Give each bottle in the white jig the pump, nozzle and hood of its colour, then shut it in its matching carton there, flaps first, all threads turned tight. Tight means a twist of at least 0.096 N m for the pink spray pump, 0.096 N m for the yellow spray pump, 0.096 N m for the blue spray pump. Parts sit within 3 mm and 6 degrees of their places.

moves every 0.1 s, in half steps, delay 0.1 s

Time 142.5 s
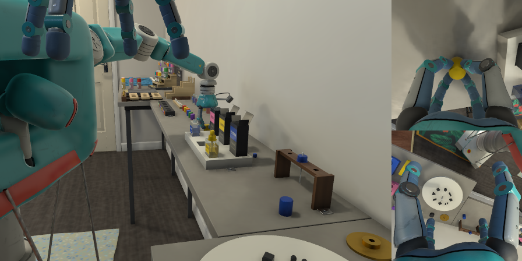C515 R478503326500600501515500599126t500427623i572500623m500572623r428500623e466468256 L511577551500600500567500426019t500517622i516500622m500485622r484500623e454498513

hold
hold
L498470499
L498440499500498500500
L497410500500496500500
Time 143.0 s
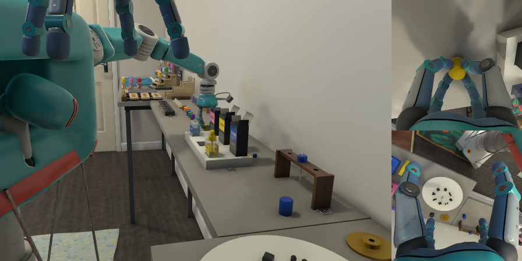C515 R478503326500600500515500599126t500427623i572500623m500572623r428500623e466468256 L511576551500600500567500426019t500517622i516500622m500485622r484500622e454497513

L497394498500494500500
L497386493500492500500
L497390483500492500500
L498404459499492502500
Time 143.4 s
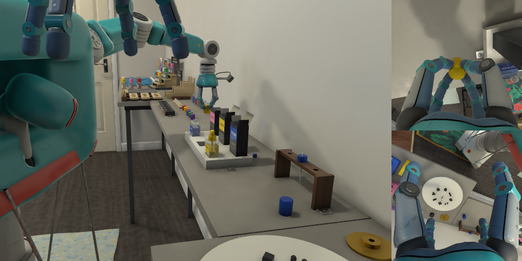C515 R478503326500600500515500599126t500427623i572500623m500572623r428500623e466468256 L511555550500600501570500429019t500517622i516500622m500485622r484500622e450487513

L498422432499492502500
L498450407500492500500
L499476396500492500500
L500494391499494502500
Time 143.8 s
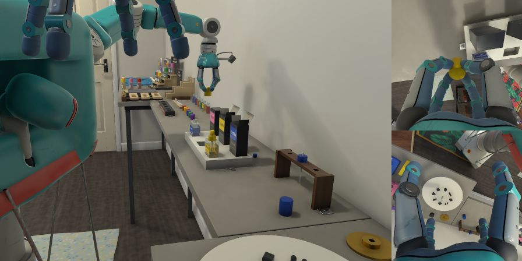C515 R478503326500600500515500599126t500427623i572500623m500572623r428500623e466468256 L511538537500600501574501433019t500517622i516500622m500485622r484500622e443476511

L501500390499494502500
L499500388500492500500
L499498388500492500500
L499498388499494502500
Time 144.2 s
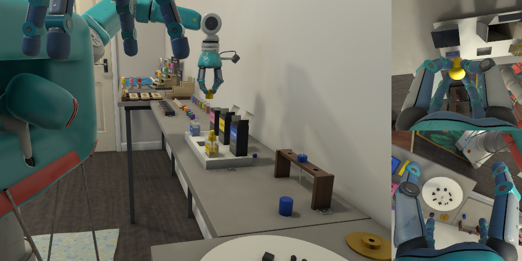C515 R478503326500600500515500599126t500427623i572500623m500572623r428500623e466468256 L511538513500600501577501437019t500517622i516500622m500485622r484500622e440472510

L501500390499494502500
L501500390500494500500
L501500390500492500500
L501500390500492500500
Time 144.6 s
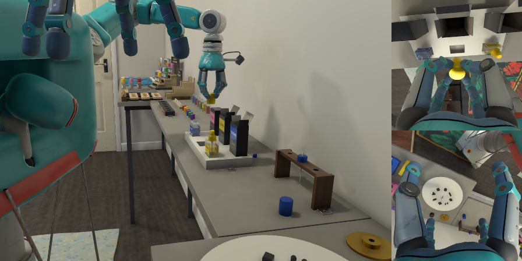C515 R478503326500600500515500599126t500427623i572500623m500572623r428500623e466468256 L512538489500600501580501440019t500517622i516500622m500485622r484500622e444475511

L500504394500494500500e559548501
L501518414500494500500
L499532440500494500500
L498526469
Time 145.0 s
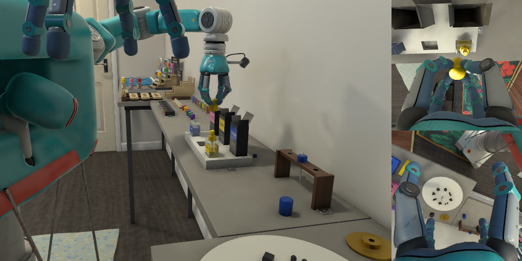C515 R478503325500600501515500599126t500427623i572500623m500572623r428500623e466468256 L513540467500600501583500444019t500517622i516500622m500485622r484500622e455485511

hold
hold
hold
hold
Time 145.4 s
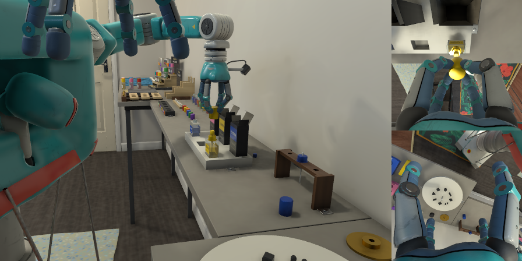C515 R478503326500600501515500599126t500427623i572500623m500572623r428500623e466468256 L512544463500600501584500446019t500517622i516500622m500485622r484500622e458488510

hold
L499498502
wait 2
L496518502
L496538502
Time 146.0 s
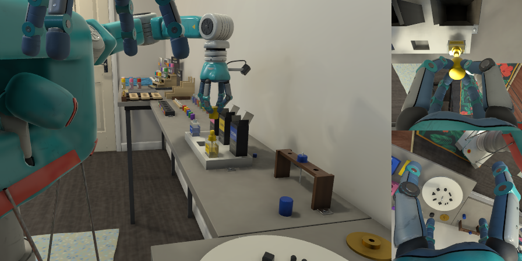C515 R478503326500600501515500599126t500427623i572500623m500572623r428500623e466468256 L513544463500600500584500446019t500517622i516500622m500485622r484500622e458488511

L496550502
L497550500
L498542499
L498530499
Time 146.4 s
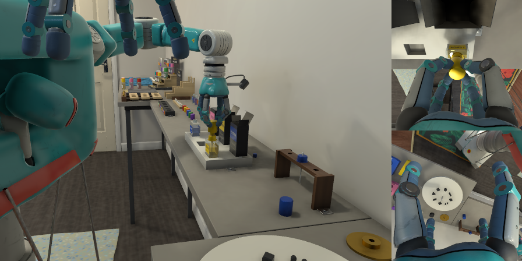C515 R478503326500600501515500599126t500427623i572500623m500572623r428500623e466468256 L512555463500600500584500446019t500517622i516500622m500485622r484500622e458491511

L499514502
hold
hold
hold
L499502502
